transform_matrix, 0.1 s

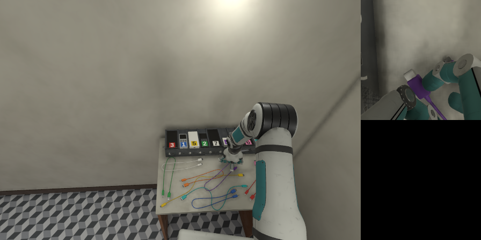R 632 -58 27, 16 -16 -97, -71 67 -23, 57, tips 0 28 100, 14 -3 132, 24 33 131, -24 33 131, -15 -3 133. Base. Camera 26 196 922, 72 8 -69, 11 -99 0
matrix: -0.688 -0.707 0.165 0.632 -0.726 0.669 -0.158 -0.058 0.002 -0.228 -0.974 0.027; gripper: 0.057; thumb: 0.000 0.028 0.100; index: 0.014 -0.003 0.132; middle: 0.024 0.033 0.131; ring: -0.024 0.033 0.131; little: -0.015 -0.003 0.133
base: 0.000 0.000 0.000

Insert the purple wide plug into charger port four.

matrix: -0.688 -0.707 0.164 0.632 -0.726 0.670 -0.158 -0.058 0.002 -0.228 -0.974 0.027; gripper: 0.061; index: 0.009 -0.002 0.129; middle: 0.026 0.035 0.134; ring: -0.026 0.036 0.134; little: -0.010 -0.002 0.129
